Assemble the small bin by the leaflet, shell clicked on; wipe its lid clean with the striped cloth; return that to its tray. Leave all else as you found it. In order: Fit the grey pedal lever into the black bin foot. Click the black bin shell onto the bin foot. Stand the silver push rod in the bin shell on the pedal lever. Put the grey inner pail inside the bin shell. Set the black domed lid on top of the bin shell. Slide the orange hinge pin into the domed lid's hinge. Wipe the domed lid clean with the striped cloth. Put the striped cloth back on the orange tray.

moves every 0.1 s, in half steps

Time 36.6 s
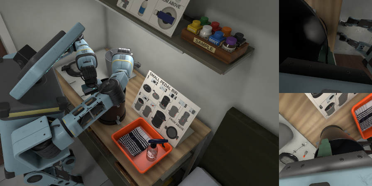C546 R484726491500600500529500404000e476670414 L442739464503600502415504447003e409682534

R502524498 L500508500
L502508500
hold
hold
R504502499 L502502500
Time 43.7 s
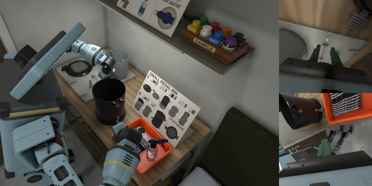C546 R479724394465578552548563439000e469685293 L447765534480595523424500435034e388693546

L500504500
hold
hold
hold
hold
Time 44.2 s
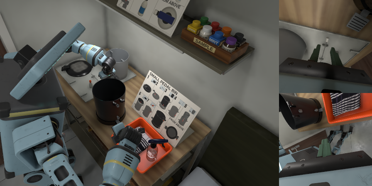C546 R479724394465578552548563439000e469685293 L447766534480595523424500435034e388694546

L499520496500500500494
L497542493
L497558495
L498556498
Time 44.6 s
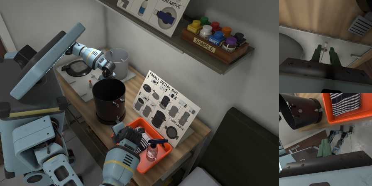C546 R479724394465578552548563439000e469685293 L447775533479595523424500435028e389697545

L498552498
L500538498
L500520500
L500508500
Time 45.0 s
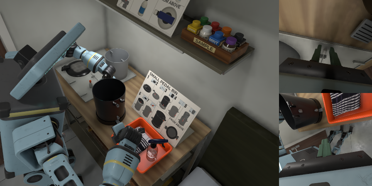C546 R479724394465578552548563439000e469685293 L447782532480595524424500435028e390701544

hold
L500500500
L500498500500500500472
hold
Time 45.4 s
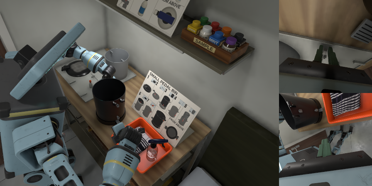C546 R479724394465578552548563439000e469685293 L447782532480595524424500435018e390701544

L500500500
hold
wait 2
L500478500
L500450500
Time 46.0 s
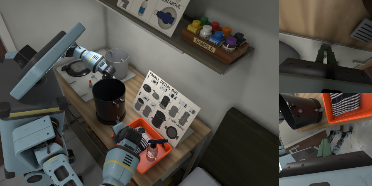C546 R479724394465578552548563439000e469685293 L447782532479595524424500435011e390701544

L502420498496500497500
L501404494495500497500
L504394493491502494500e477450514
L506392489487502491500e475450513
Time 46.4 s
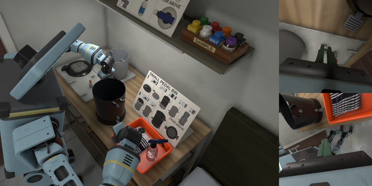C546 R479724394465578552548563439000e469685293 L447761531483597520423500436011e386692547

L507392485482502488500e471456510
L508394479479502485500
L511392478475502483500
L509396475473502482500
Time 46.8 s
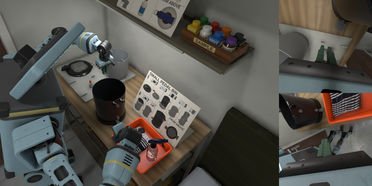C546 R479724394465578552548563439000e469685293 L449737527494600505422498437011e379683549

L511392476473502480500
L511390476473502480500
L511392476473502482500e485470501
L512392474473504480500e488468500
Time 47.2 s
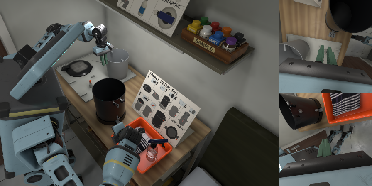C546 R479724394465578552548563439000e469685293 L452714522508598484421497438011e374677550

L514390470473504480500
L516392464471502480500
L520402453470502477500
L522412443470504477500
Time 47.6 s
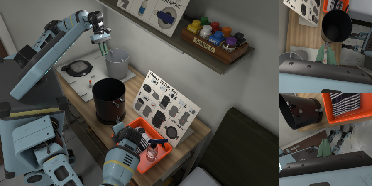C546 R479724394465578552548563439000e469685293 L455691514523590464419497441011e374673549

L526424434470504477500
L529434426468502477500
L531448417468502477500
L533458409470504477500e519506496
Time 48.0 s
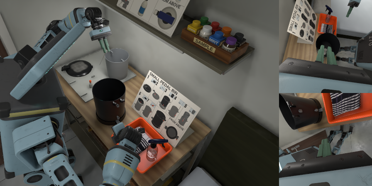C546 R479724394465578552548563439000e469685293 L461676498536575444418497443011e377673549

L537472401470504477500e526512495
L540482396470502479500e530518494
L541494392470502479500e536526493
L538496395472502478500e539526490
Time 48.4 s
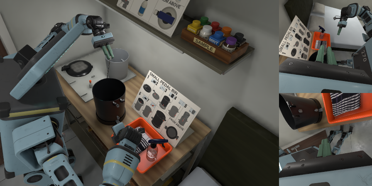C546 R479724394465578552548563439000e469685293 L470671475545554429416498446011e384676547

L537502399473502480500e544528487
L534498405475502483500
L527502426480502486500
L518502451488502489500
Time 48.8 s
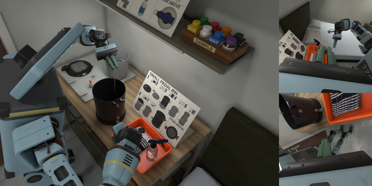C546 R479724393465578552548563439000e469685293 L477671455549535420415499447011e394681544

L509500475495500495500
L504502491
L500500498498500500500
hold
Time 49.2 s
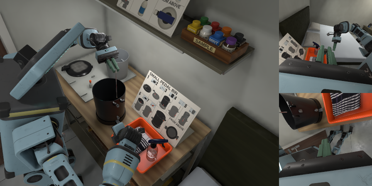C546 R479724394465578552548563439000e469685293 L478671452550531419415500448011e396682543

hold
hold
hold
L502516498
L504532499500500498500
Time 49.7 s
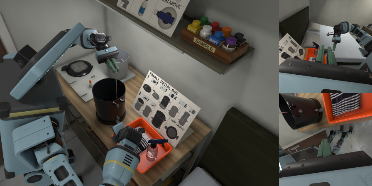C546 R479724394465578552548563439000e469685293 L478672451550531419415500448011e396683543

L505540497
L503538496
L502538498
L500538500
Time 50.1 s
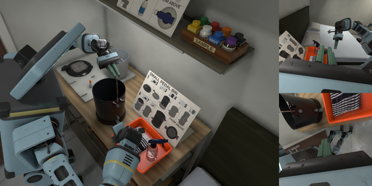C546 R479724394465578552548563439000e469685293 L479680451550530419415500448011e395688543

L500532500
L500526500
L500530500
L500538500
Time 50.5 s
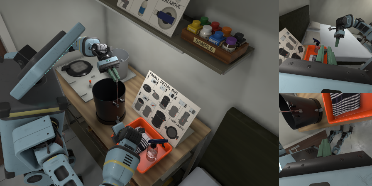C546 R479724394465578552548563439000e469685293 L479688451550530419415500448011e394692543

L502550500
L502558500
L500560500e489526502
L500560500500498500500
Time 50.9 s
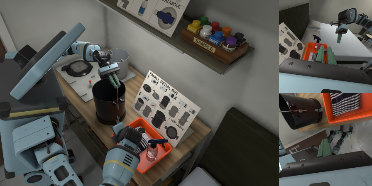C546 R479724394465578552548563439000e469685293 L479699451550530419415500448011e393698543

L500562502
L500562500
L502552500
L500542500
